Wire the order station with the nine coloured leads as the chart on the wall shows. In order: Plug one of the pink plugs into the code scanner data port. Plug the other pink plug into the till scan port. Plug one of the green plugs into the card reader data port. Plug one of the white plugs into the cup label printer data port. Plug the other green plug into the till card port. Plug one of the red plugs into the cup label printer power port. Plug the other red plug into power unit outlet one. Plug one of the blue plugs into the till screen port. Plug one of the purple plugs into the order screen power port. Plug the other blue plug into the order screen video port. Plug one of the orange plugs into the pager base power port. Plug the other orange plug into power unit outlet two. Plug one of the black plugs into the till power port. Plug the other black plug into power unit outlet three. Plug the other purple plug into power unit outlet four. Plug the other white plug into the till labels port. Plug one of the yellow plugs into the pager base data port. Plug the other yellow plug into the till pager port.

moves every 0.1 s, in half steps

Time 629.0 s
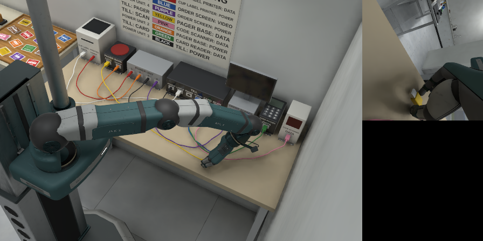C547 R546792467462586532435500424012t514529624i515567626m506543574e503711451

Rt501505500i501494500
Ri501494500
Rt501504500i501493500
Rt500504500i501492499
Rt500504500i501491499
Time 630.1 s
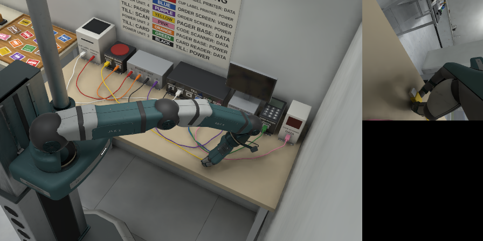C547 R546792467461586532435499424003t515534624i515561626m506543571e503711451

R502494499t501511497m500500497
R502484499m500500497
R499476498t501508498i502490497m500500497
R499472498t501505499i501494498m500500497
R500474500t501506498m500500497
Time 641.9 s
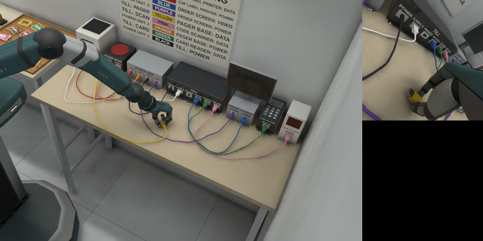C547 R503792513508599485590500544005t515533624i516561626m507544567e413678490

hold
hold
R501502497511516507500
R502502495522534509500
R502502493527540509500
R502502493528540507500
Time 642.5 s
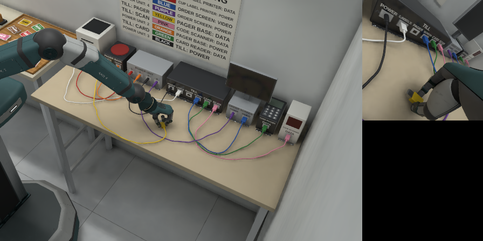C547 R503792513501600497597500526005t515533624i516561626m507544567e413678489

R502502493529542504500
R500502494529542504500
R498502494530540502500
R497502492531538497500
R497502492532538495500
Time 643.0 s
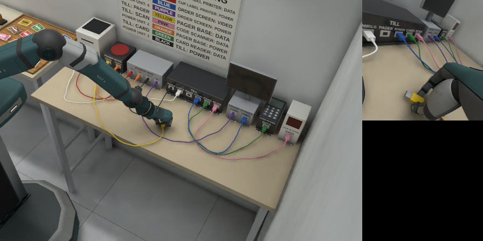C547 R503792512502598522600500491005t515533624i516561626m507544567e413677488

R497502492532538495500
R495504493533536492500
R496506495534534488500
R497506497537532485500
R499506496536530483500
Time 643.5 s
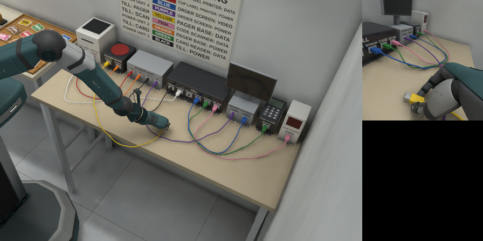C547 R502792512521585547591500459005t515533624i516561626m507544567e413678487

R499508498537526478500
R502508499538524476500
R503508501537520474500
R503510501539516471500
R503510501538514469500
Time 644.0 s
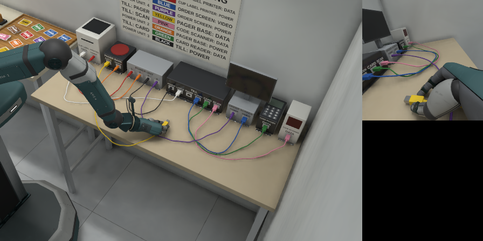C547 R504793512551554566579500439005t516533624i516561626m507544567e417687487

R503508501536510470500
R503506501523506481500
hold
R500500500501500497500i501494498m500500501
hold
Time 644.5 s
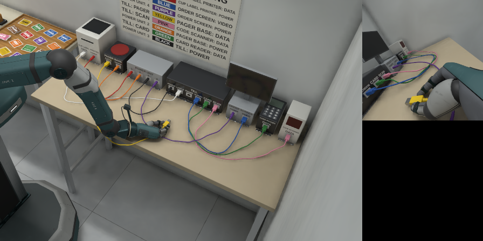C547 R504793513561535571576500435004t515533624i516560626m507544567e419696488

hold
hold
hold
Rt500505499i500493499
R500494500i500493498m500500499
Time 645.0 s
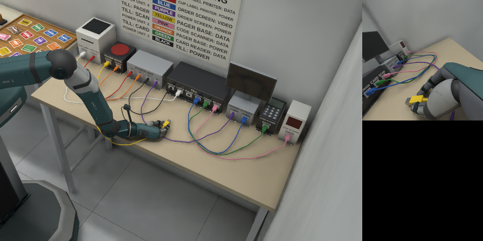C547 R505793513561535571576500435004t515533624i516560626m507544568e419696488

R500490500
R500484500t500506499i501493498
R500478500
R500472500
R500472500
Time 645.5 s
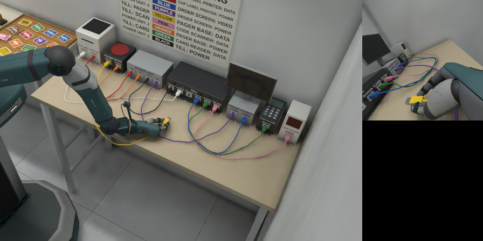C547 R504789513561535571576500435005t515532625i516559626m507544567e418692488

R500482500
hold
hold
hold
R505490509498498501500
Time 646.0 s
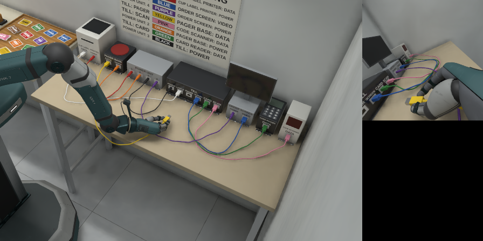C547 R505786513561535571576500435005t514532625i516559626m507544567e417689488

R514480521497496503500
R524478538496494506500
R537480555494492506500
R546486568492490507500t501508498i501492498m500500499
R550492573492488507500t501509497i501491497m500500498
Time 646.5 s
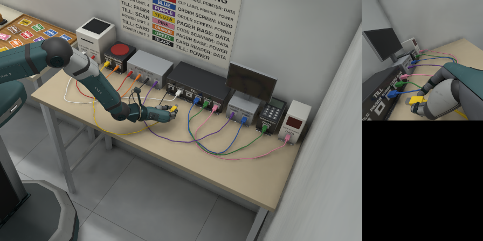C547 R514782527554542573581501441005t514532625i516559626m507544567e416688492

R548500568494490506500t502510497i502490497m500500497
R544510556496492506500t502511496i502489496
R535514545497494503500t502513496i502488496m500501498
R526514531496496501500t501514496i502487496
R514508516498498501500
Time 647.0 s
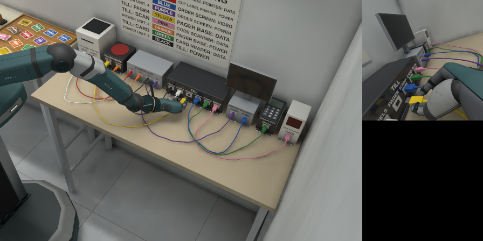C547 R523785540547546575584502446005t515532624i516559626m507545564e416697497

Rt501512497i502489496m500500499
Rt501508498i501492497
R499500498t501506499i501493498m499500501
Rt501507498
R502500499m500499502
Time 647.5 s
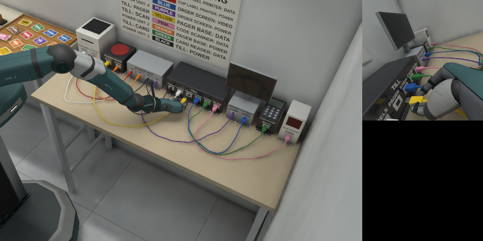C547 R523785540547546575584502446006t515532625i516559626m506545564e416698497

R504500505499500503500
R509504512498500507500
R510504516498498507500
R509504514498498507500
R509502512
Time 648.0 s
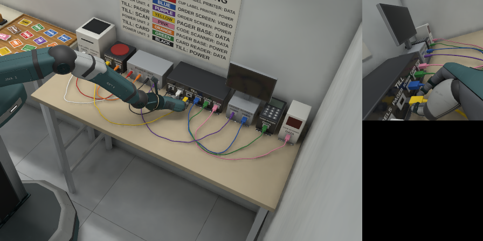C547 R526786543544550575584506447005t515532624i516560626m507544565e416700498

R509500512
R509500512
R505500509
R505498507500500500500
R502500506
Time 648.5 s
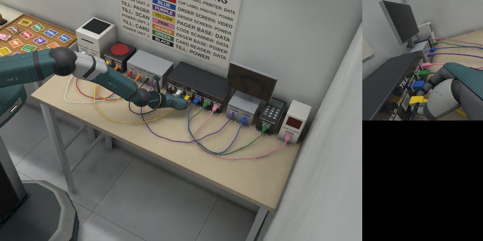C547 R527786546543550575585506447005t515532624i516560626m507544565e416702499

Ri501492497m500500501
Rt502508498i501491497m500501500
Rt502509498i501490497m500501499
Rt502511497i502489496
Rt502515496i502484495
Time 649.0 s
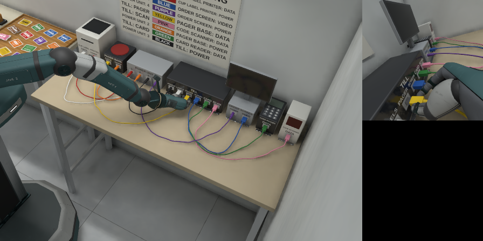C547 R527786546543550575585506447005t514532624i516559626m507545564e416703499

R501498502498500501500t504526490i505474488
R501498504t505537483i507465481
R501498508498498501500t506537482i508465480
R502498510m500500499
R503498514
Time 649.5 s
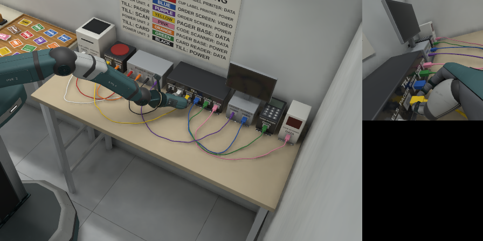C547 R527786546542551575585506448003t514534624i516558626m507545564e416702500

R502500516
R502500516500498500500
R501500521
R502500523500498500500
R501500527
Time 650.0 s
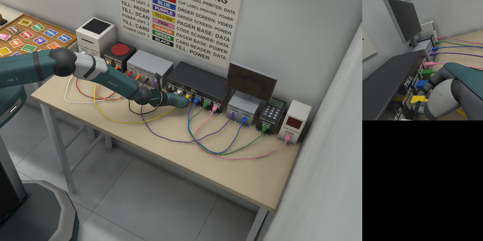C547 R528786548542551575585507448003t513535624i516559626m507545563e416704500

Rt507534484
R500502519500498500500
Rt506534483
hold
R501502502500500500500
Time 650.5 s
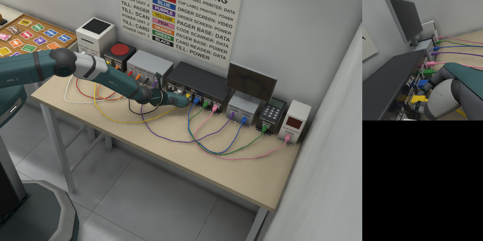C547 R528786549541551576586507449002t513535623i515560626m507545563e416704500

hold
hold
R500500506
R500500500500500500500 B500500500
hold
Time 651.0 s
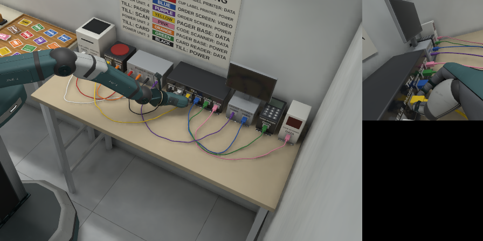C547 R528786549542551575585507448003t514535624i516560626m507545563e416704500

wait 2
R501500502t505534484i507465481
Rt502517494i503482493
Rt500499500i500501500
R499500503t500498500i500503500
Rt500497500i499505500
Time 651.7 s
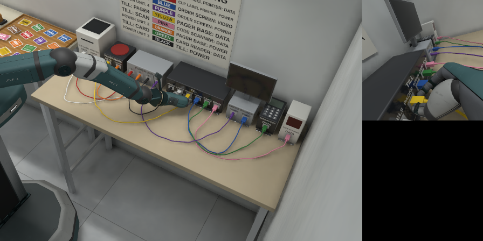C547 R528786548542551575585507448006t513532624i515561626m507545563e416704500

Rt501493500i500508500m500500502
Rt502492500m500497504
Rt501495500i500503499m499499507
R500500500t501499500m499500506
Rm500500503
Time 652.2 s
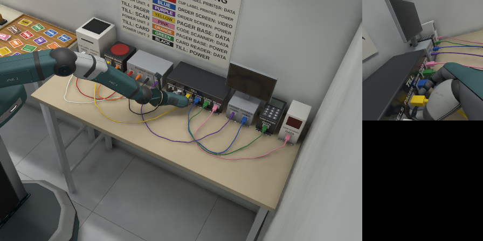C547 R528786549541551575585507449015t515525624i515567625m506543570e416704500

Rm500500502
Ri499501501m500500502
Rm500500502
Rt500498500i499504501m500500502
R495492498t500488500i500514500m500500502
R488480491i500517499
R474470480501502502500i500516499m500501502
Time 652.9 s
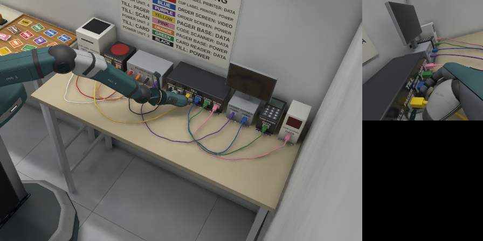C547 R527784548542551575585506448026t515519624i515577626m506543573e416701500

R454468472499502504500t500494500i500507499
R435468466498502505500i500499500
R417470464498500505500t500499500i500495500
R404470464496500508500
R398470465497500510500t500501500
